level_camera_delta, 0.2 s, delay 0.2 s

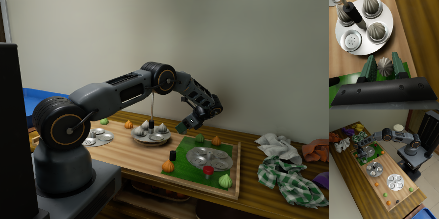R 103 386 957, -65 71 28, 40 1 92, 37. Base. Camera 466, 2 30 95, 100 -7 0

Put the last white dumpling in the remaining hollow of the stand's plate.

R496399500500502500499 B500500500
